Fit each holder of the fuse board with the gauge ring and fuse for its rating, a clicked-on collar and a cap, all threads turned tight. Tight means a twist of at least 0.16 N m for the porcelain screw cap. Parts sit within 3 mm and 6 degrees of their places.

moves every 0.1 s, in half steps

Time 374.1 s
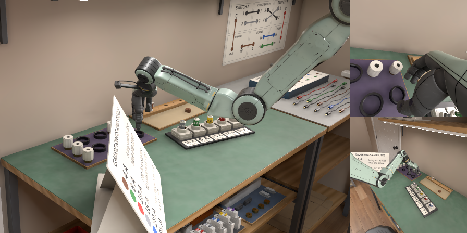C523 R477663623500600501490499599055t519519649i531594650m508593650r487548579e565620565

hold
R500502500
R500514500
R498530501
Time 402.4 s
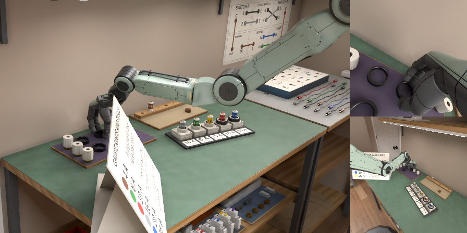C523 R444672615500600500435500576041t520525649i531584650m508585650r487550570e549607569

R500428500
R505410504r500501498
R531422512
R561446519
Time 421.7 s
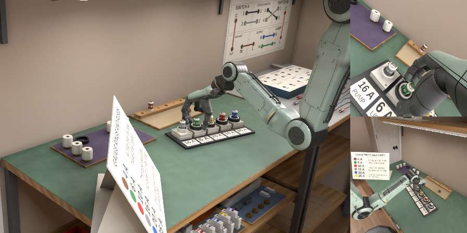C523 R532668638500600500423500563056t520518648i531593650m508593650r487548579e609635557

R500492500r500500501
R500480500
R497470500
R493466498
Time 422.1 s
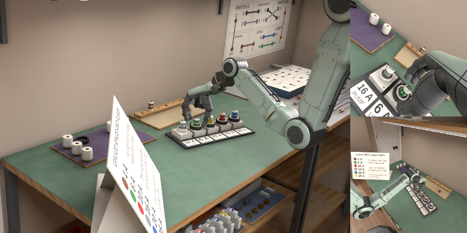C523 R531663638500600500423499563056t520518648i531593650m508593650r487548580e608635558

R476462491500498500500
R443456480500496500500
R417462472499496498500
R403476467499496498500
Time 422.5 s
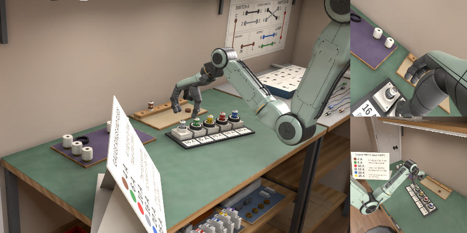C523 R518655633500600500421500561056t520518648i531593650m508593650r487548580e602634563

R398488463500494500500
R398494463501494502500
R398496463500494503500
R398498463498494501500
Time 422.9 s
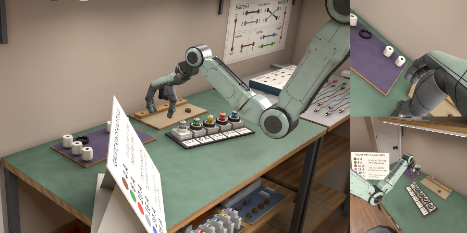C523 R498654626500600500419500558056t520518648i531593650m508593650r487548580e589630566

R397500464501496502500
R396500463501496502500
R397500461500494503500
R398500463500494503500
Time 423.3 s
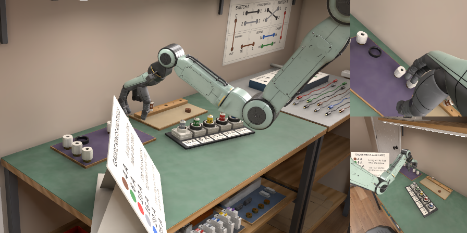C523 R472654616501600500416500555056t520518648i531593650m508593650r487548580e575625568

R400500465501494502500
R400500465501494502500
R400502465500496503500
R401508466500496503500
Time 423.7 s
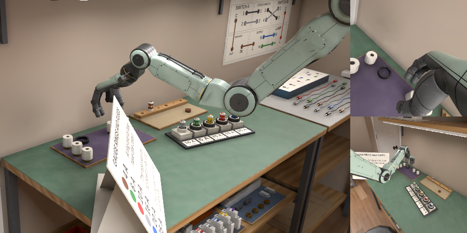C523 R449654608501600500414501552056t520518648i531593650m508593650r487548580e559615568

R409514468500496503500
R423522473500496503500
R436530480501496502500
R458536486
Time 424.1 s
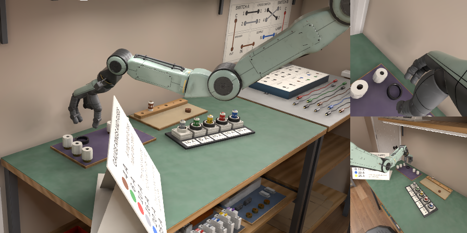C523 R433659602501600500413501549056t520518648i531593650m508593650r487548580e545603568

R478536494
R492524499
hold
hold
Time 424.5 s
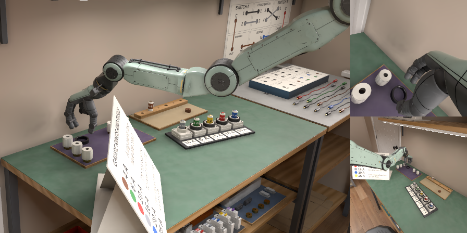C523 R431663601500600500413500549056t520518648i531593650m508593650r487548580e542600568

hold
hold
hold
R498514504
R498530507
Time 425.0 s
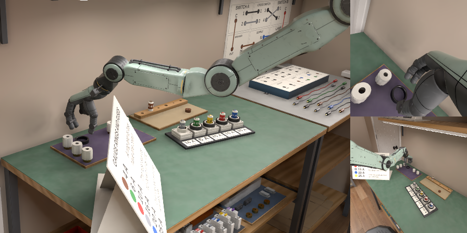C523 R431665602500600500413500549056t520518648i531593650m508593650r487548580e542600568

R498542507
R500546503
R500534500
R500522500
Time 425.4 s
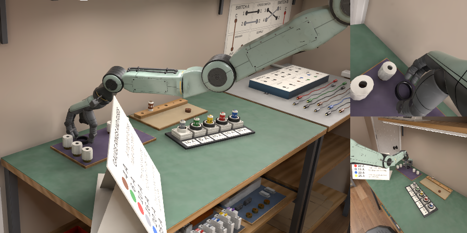C523 R430674602500600500413500549056t520518648i531593650m508593650r487548580e539597569

R500510500
R502504499
Ri500501500m500501500
hold
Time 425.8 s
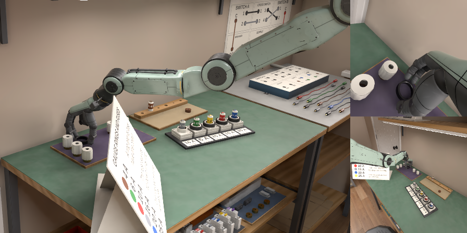C523 R430674602500600500413500549055t520518648i531593650m508593650r487548580e539596569

Rt500502500i500499500m500498500
Rt500505500i500495500m500495500
hold
Ri500495500m500495500
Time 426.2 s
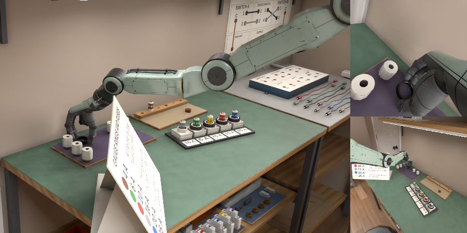C523 R430674602500600500413500549049t520521648i531589650m508589650r487548580e539596569

Rt500504500i500495500m500495500
Rt500504500i500495500m500495500
Rt500504500i500495500m500499500
Rt500499500i500495500m500501500
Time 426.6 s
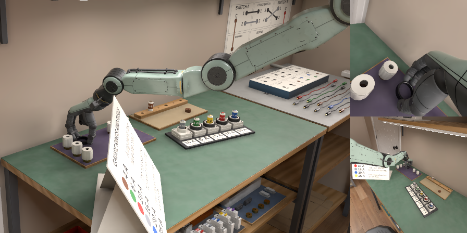C523 R430674602500600500413500549044t520522649i531585650m508586650r487548580e539596569

Rt500504500i500498500m500498500
Rt501512498i499495498m500494498r500500497
Rt501521496i499492498m500490497r500500496
Rt502522496i499491498
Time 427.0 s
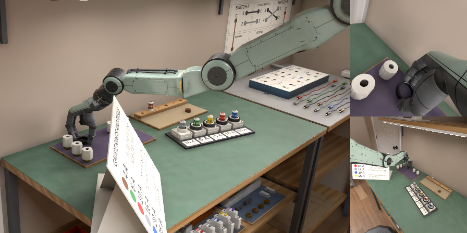C523 R430675602500600500413500549041t520523648i531584650m508584649r487548577e539596569

Rt502522495i499491498m500490497r500500496
Rt502521496i499490498
Rr500500497
Rr500501497
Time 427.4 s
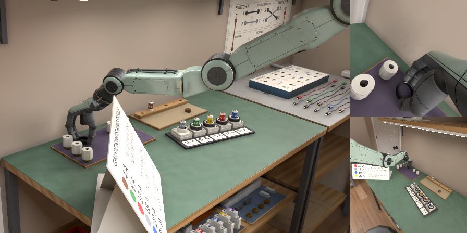C523 R430674602500600500413500549041t520524648i531583650m508584649r487548573e539596569

hold
Rr500501497
R500502500
R500494500r500501497
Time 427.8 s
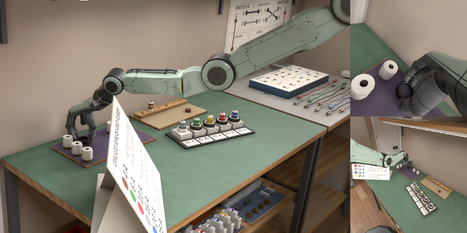C523 R430674602500600500413500549041t520524648i531583650m508584649r487550569e539596569

R501484502
R504466502
R510450503t502521496i498490498r500501499
R522442506
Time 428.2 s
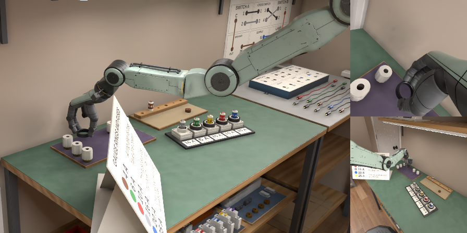C523 R432666603500600500413500549041t520524648i531583650m508584649r486551567e542600568

R536446511500502500500
R545450514
R557458517499504498500
R573468521499504498500
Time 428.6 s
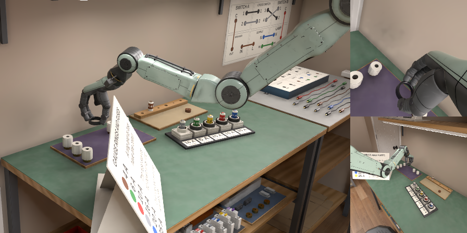C523 R443655606499600500414499551041t520524648i531583650m508584649r486551567e551609568

R586478526499504498500
R594488530499506498500
R600496531499506498500
R601500530500506497500
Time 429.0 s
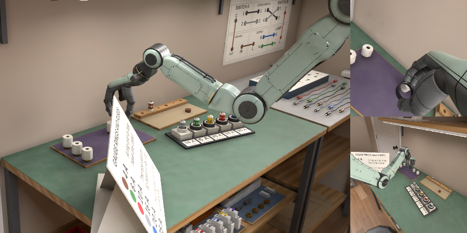C523 R464653613499600500416499555041t520524648i531583650m508584649r486551567e566620568

R601502533500506497500
R601502533499506498500
R603502531499506498500
R603502531500506497500
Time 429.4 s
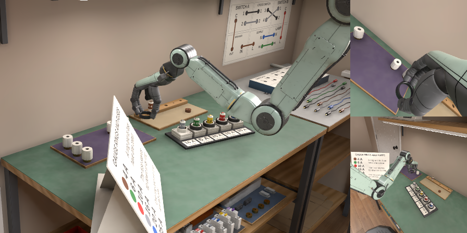C523 R487653619499600500419499558041t520524648i531583650m508584649r486551567e582628566

R601502533500506497500
R600502531499506498500
R600504531499506498500
R597508530500506497500
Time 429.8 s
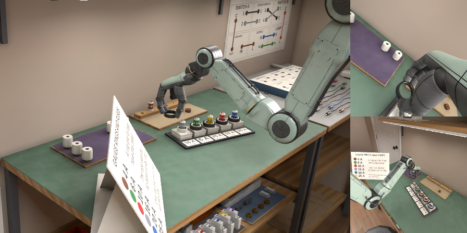C523 R509653626499600500421499562041t520524648i531583650m508584649r486551567e596633563

R578514525
R549522516499502498500
R523520508
R507510502
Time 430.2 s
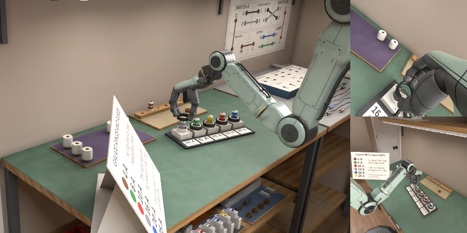C523 R518657629499600500422500563041t520524648i531583650m508584649r486551567e603634560

hold
hold
R500502500
R500516500
R499530498
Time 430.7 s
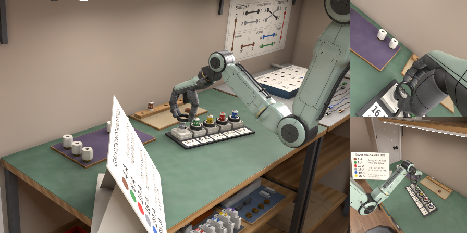C523 R518658629500600500422500563041t520524648i531583650m508584649r486551567e603634560

R500542497
R502546499
R500536500
R500522500
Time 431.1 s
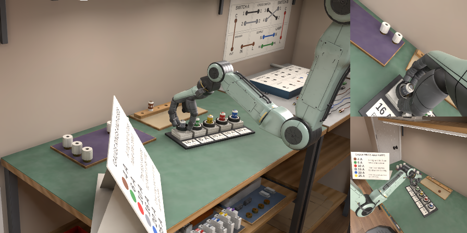C523 R518666629500600500422500563041t520524648i531583650m508584649r486551567e605635558

R500512500
hold
hold
R500502500t503526494i498487497m499488497r500500501
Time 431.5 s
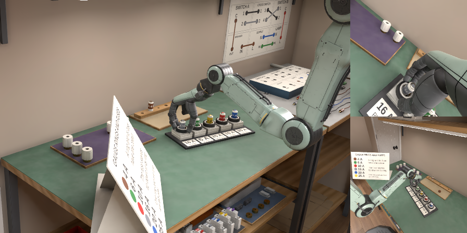C523 R518669629500600500422500563041t520524648i531583650m508584650r486551567e606635558

R500506500t505541487i498480494m499481493
R500516500t506548482i497476492m499478491
R502526499t506549481i497475492m499477491
R502536499
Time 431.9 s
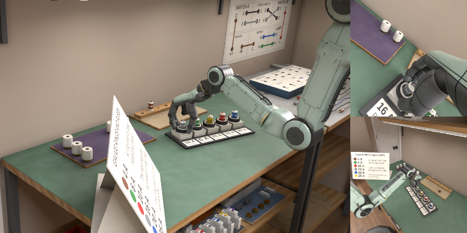C523 R518669629499600501422499563039t520525648i531583650m507583649r486551568e606635557

R502546499t505549482m499477491r500500499
R500548500
hold
R502534499
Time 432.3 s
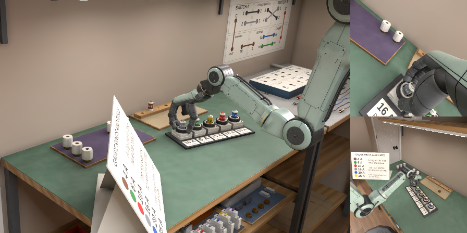C523 R518669629499600500422499563039t519525648i531582649m507583649r486551567e605635558

R502518499
R502504499
R502492499
R502490499
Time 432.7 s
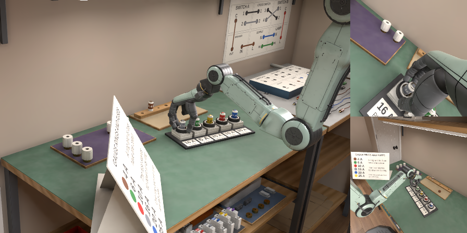C523 R518669629500600500422500563039t519525648i531583650m507583650r486551567e606635558

hold
hold
R500492500t502526494i498487497m500487496
Rt500499500i500499500m500499500
Ri500501500m500501500
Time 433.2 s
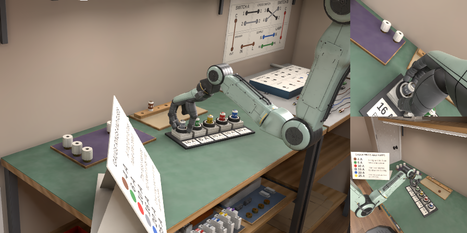C523 R518669629500600500422500563041t519524649i531584650m507584650r486551567e606635558

hold
Rt500501499i500501499m500500499
Rt500500499i500501500m500501500
Rt500495500i500505500m500505500r500500501
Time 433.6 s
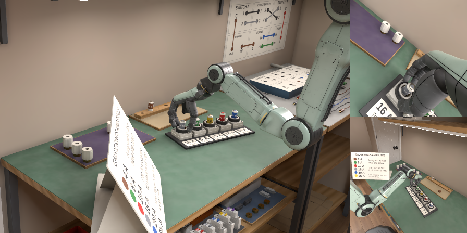C523 R518668629500600500422500563043t520523648i531585650m507585650r486551567e606635558

Ri500506500m501508500r500498506
Rt500498501m501505500
Rt500501500m501501500r500499506
Rt500502500r500499507
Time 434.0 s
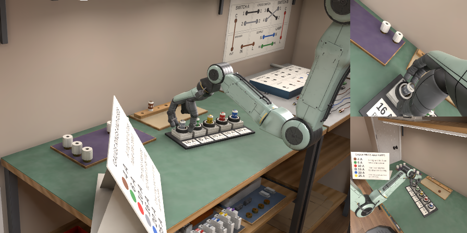C523 R518668629500600500422500563053t519520649i531591650m508592650r487549573e606635558

hold
R500492500t500501500r500499504
R500476500
R498452501r500500501
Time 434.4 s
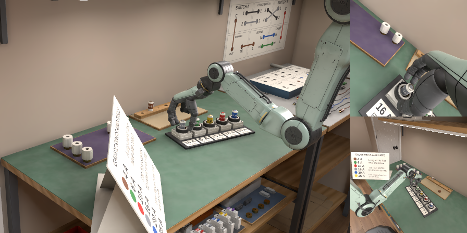C523 R518665629500600500422500563051t520521648i531591650m508591650r487548579e605635558

R496428501
R474432505500502500500
R437464509500504500500
R411490514499504498500
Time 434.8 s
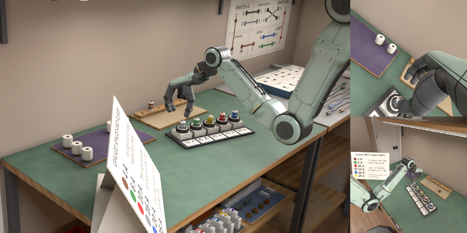C523 R512653630499600500423499564051t520521648i531591650m508591650r487548580e597633564

R402498515500504500500
R403498514501504502500
R406500514501504502500
R408500513501504502500
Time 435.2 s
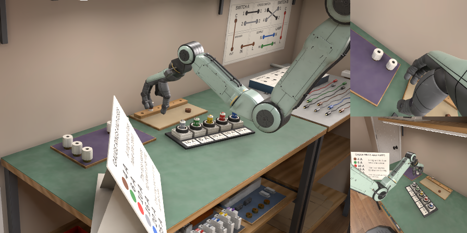C523 R493653633500600500425500566051t520521648i531591650m508591650r487548580e582627571

R408502513501504502500
R409506515501504502500
R413508514501504502500
R430512509501504502500
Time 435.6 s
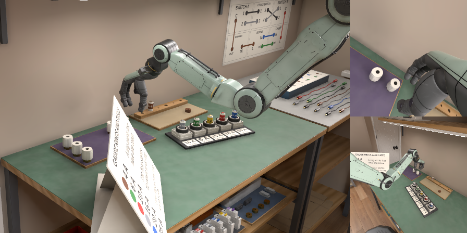C523 R472654636501600500427501568051t520521648i531591650m508591650r487548580e567618577

R455516506
R478514504
hold
R500502500
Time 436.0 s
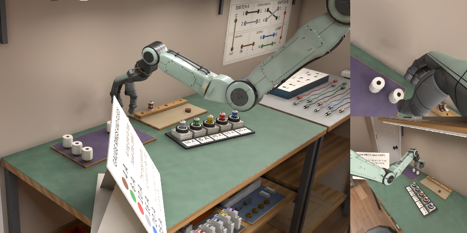C523 R464656637500600500428500569051t520521648i531591650m508591650r487548580e562614578

hold
R500500500
R500508500t500503500i499497500m500496500
R499522498t500505500i499495500m500495500
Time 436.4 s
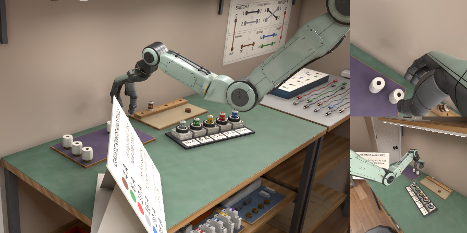C523 R463657637500600500428500569050t520521649i531591650m508590650r487548580e562615578

R500536497m500495500
R502546499t500504500i500496500
R500542500t500510498i500496499m500495498r500500499
R500530500t500499500i501500500m500499500r500500501
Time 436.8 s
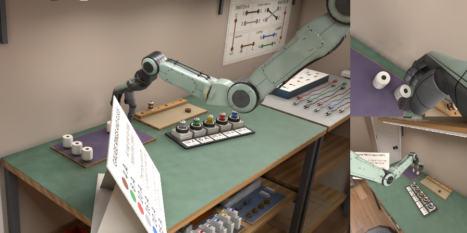C523 R463666637500600500428500569037t520528648i530585649m508584650r487548580e563615577

R500516500t500502500i500499500m500499500r500500501
Rt500497501i500501501m500502501
hold
Rr500500499
hold
Rt500503500i500496500m500496500
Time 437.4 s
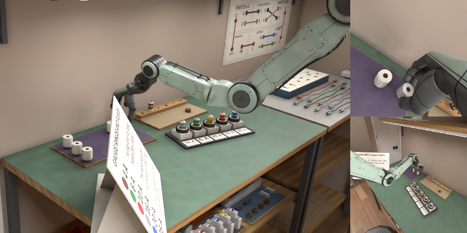C523 R463668637500600500428500570038t520528649i531585650m508585650r487548580e563616577

Rt500505500i500494500m500495500
Ri500494500m500495500
Rt500504500i500494500m500495500
Rt500499500i500494500m500499500
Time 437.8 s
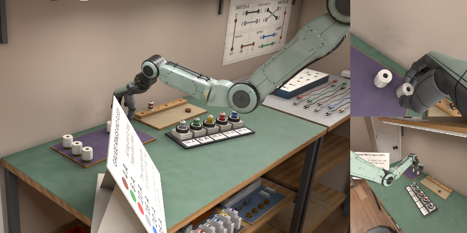C523 R463668637500600500428500569029t520531649i531579650m508580650r487548579e563616577

Rt500501500i500499500
Rt500508498i499497499m500497499r500500499
Rt501516496i499495498m500493497r500500496
Rt501512497i499495498m500495498
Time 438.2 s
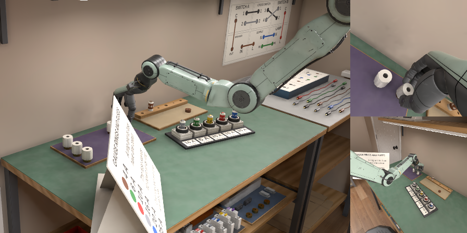C523 R463668637500600500428500569027t519532648i530577650m508579650r487548578e563616577

Rt501512497i499494498m500494498r500500496
Rt501513497r500500497
Rm500493498r500500497
Rr500501497
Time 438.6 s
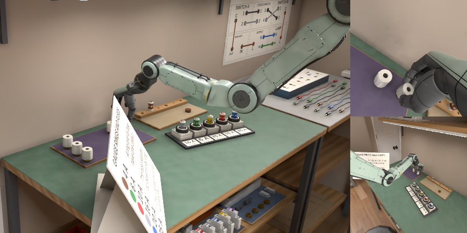C523 R463668637500600500428500569026t519533648i530577650m508579650r487548573e563616577

Rt502514496i499493498r500501497
R500494500m499493497r500501497
R500488500r500501497
R503474500t502515497m499492497
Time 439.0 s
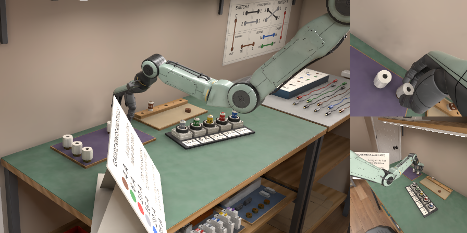C523 R463667637500600500428500570026t520533648i530577650m508578650r487550569e563616577

R504460499500498500500r500501498
R516444498500488500500t501516496r500502499
R535428494500474500500i499492498
R556430491500462500500t501517495m500492497
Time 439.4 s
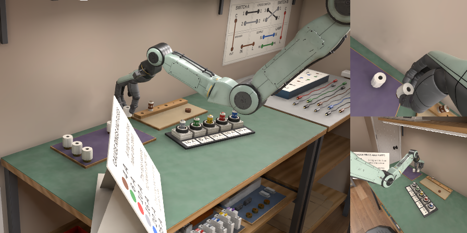C523 R467655636500600501422499562025t520533648i530577650m507578650r486552568e566617577

R574448490499450498500t502518495i499491498m500491497
R582466490497444500500
R583480488497442500500i499491497
R583492488499440498500
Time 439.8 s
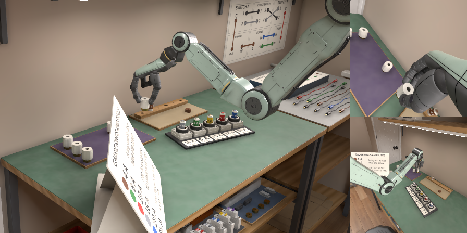C523 R484646634499600501403499526025t520533648i531577650m508578650r486552568e577622580

R582498487499440498500
R584500486498442497500
R585502487498442497500
R583504488496440498500
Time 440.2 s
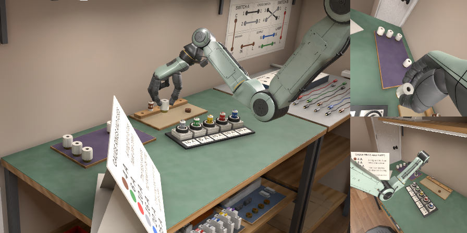C523 R503646631499600501402499482025t520533648i531577650m508578650r486552568e585624583

R579506489496440498500
R566512491499448498500
R545520494499462498500
R524520495498476497500
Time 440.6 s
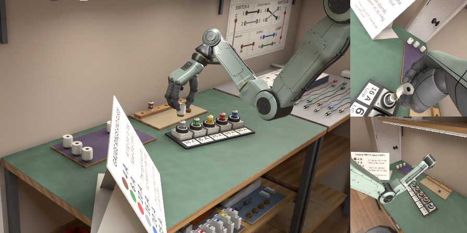C523 R516647629499600501414499449025t520533648i531577650m508578650r486552568e588624586

R508510497
R502502499499498498500
hold
hold
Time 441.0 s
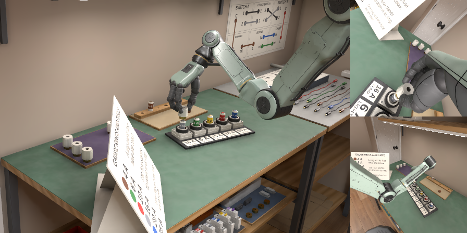C523 R518649628500600500418500442025t520533648i531577650m508578650r486552568e588624586

R504514502500496500500
R505528504500490500500
R504536502500480500500
R503536500500474500500
